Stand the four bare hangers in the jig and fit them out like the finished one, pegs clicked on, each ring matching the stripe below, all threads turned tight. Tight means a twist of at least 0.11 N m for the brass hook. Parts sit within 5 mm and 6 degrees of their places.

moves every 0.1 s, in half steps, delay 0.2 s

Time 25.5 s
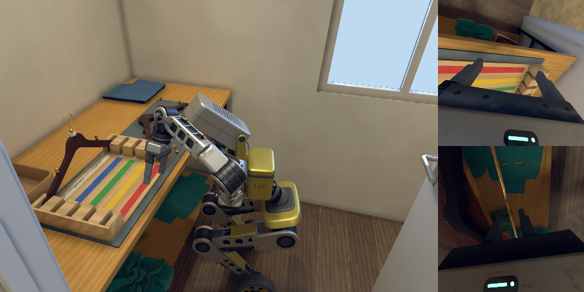C533 R432785595474596508592527472058e501753632 L445669453478592467478463410110e507644425

R422476524499500492500e433470492
R400500533495500484500
R397508530492500477500
R404508528492500477500
R414508525494500478500
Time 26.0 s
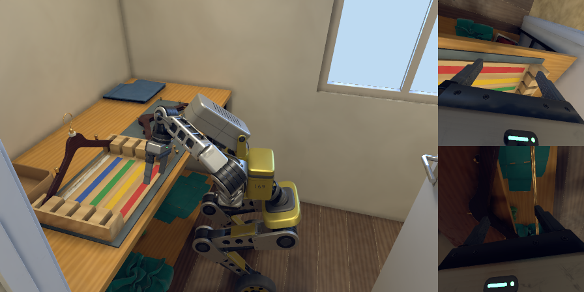C533 R412778602486599505594515471094e482746627 L445669453478592467478463410110e507644425

R426506522494500481500
R440504517
R458504513500500497500
R480504507
hold
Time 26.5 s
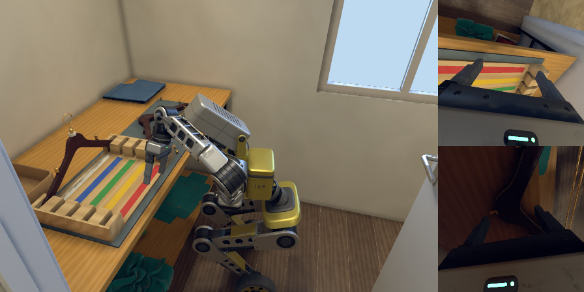C533 R394779607500600500595500470094e464736615 L445669453478592467478463410110e507644425

R499502502
R500502500500500500500
hold
R500510500
R502532501
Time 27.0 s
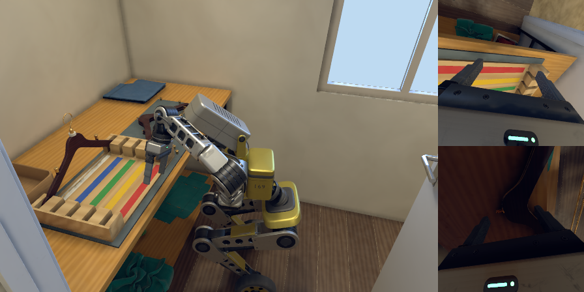C533 R393780607500600500596500470094e464735614 L445669453478592467478463410110e507644425

R504550501
R503552500
R500540500
R500520500
R500506500500502500460
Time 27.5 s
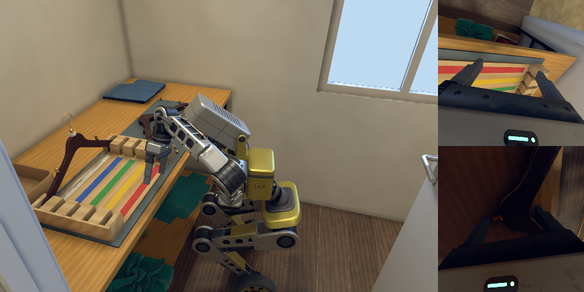C533 R393789607500600500596500470094e465739613 L445669453478592467478463410110e507644425

R500500500500502500460
R500500500500500500460
R500500500500500500490
R501492498500500500490
R502470497500500500490
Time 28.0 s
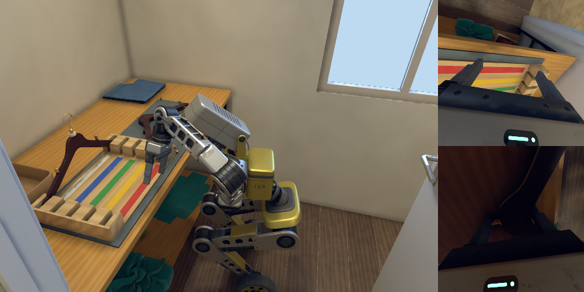C533 R393791607500600500595500470079e465739613 L445669453478592467478463410110e507644425

R516454485
R545452454
R566462432501496506500
R568472426502490517500
R566478429504484525500
